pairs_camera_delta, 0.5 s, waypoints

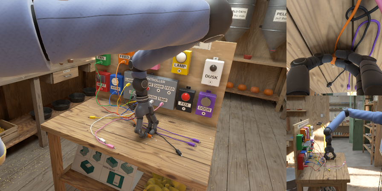R 22 199 958, 14 97 22, 62 -25 75, 5, tips 0 -16 159, 15 11 158, -15 12 160. Base. Camera 542, 8 -93 -37

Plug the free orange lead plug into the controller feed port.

position x=+13 y=-62 z=-11 rotation rx=+1.3 ry=-17.3 rz=-6.7 grip=-5 thumb thumb_x=+0 thumb_y=+16 thumb_z=-9 index index_x=+0 index_y=-9 index_z=-4 middle middle_x=+0 middle_y=-14 middle_z=-7 | base forward=+0 left=+0 turn_left=+0.0
